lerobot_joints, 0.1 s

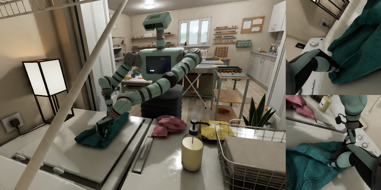R joints 20 38 -14 119 75 -98 35, 436 -205 71, 0 0 -100, 83 55 0, 0, tips 13 35 106, 18 44 106, 2 38 105. L joints 77 -2 -63 28 87 -39 -24, 615 -132 45, 29 -1 -96, -39 91 -12, 0, tips 14 -34 106, 19 -44 106, 4 -40 105. Torso joints 343. Base. Camera 1065 296 470, -86 -38 -35, -38 92 -6
{"right_j1.pos": 20.0, "right_j2.pos": 38.2, "right_j3.pos": -14.1, "right_j4.pos": 119.4, "right_j5.pos": 75.2, "right_j6.pos": -98.5, "right_j7.pos": 34.9, "right_grip.pos": 0, "right_thumb_x.pos": 13.3, "right_thumb_y.pos": 34.5, "right_thumb_z.pos": 105.8, "right_index_x.pos": 18.5, "right_index_y.pos": 43.5, "right_index_z.pos": 106.0, "right_middle_x.pos": 2.3, "right_middle_y.pos": 37.8, "right_middle_z.pos": 105.0, "left_j1.pos": 77.1, "left_j2.pos": -1.7, "left_j3.pos": -62.5, "left_j4.pos": 27.8, "left_j5.pos": 87.4, "left_j6.pos": -39.3, "left_j7.pos": -24.4, "left_grip.pos": 0, "left_thumb_x.pos": 13.9, "left_thumb_y.pos": -33.9, "left_thumb_z.pos": 106.0, "left_index_x.pos": 18.6, "left_index_y.pos": -44.2, "left_index_z.pos": 106.1, "left_middle_x.pos": 3.7, "left_middle_y.pos": -39.5, "left_middle_z.pos": 105.3, "t1.pos": 342.8, "forward.pos": 0.0, "left.pos": 0.0, "turn_left.pos": 0.0}

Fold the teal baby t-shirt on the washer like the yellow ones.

{"right_j1.pos": 18.1, "right_j2.pos": 37.3, "right_j3.pos": -13.9, "right_j4.pos": 122.1, "right_j5.pos": 71.3, "right_j6.pos": -100.8, "right_j7.pos": 41.4, "right_grip.pos": 0, "right_thumb_x.pos": 16.0, "right_thumb_y.pos": 62.7, "right_thumb_z.pos": 93.2, "right_index_x.pos": 14.9, "right_index_y.pos": 23.7, "right_index_z.pos": 96.7, "right_middle_x.pos": 4.9, "right_middle_y.pos": 30.2, "right_middle_z.pos": 100.4, "left_j1.pos": 77.1, "left_j2.pos": -1.8, "left_j3.pos": -62.5, "left_j4.pos": 27.8, "left_j5.pos": 87.4, "left_j6.pos": -39.3, "left_j7.pos": -24.4, "left_grip.pos": 0, "left_thumb_x.pos": 16.1, "left_thumb_y.pos": -64.5, "left_thumb_z.pos": 93.0, "left_index_x.pos": 15.8, "left_index_y.pos": -26.5, "left_index_z.pos": 97.8, "left_middle_x.pos": 4.1, "left_middle_y.pos": -32.4, "left_middle_z.pos": 101.0, "t1.pos": 342.8, "forward.pos": 0.0, "left.pos": 0.1, "turn_left.pos": 0.0}
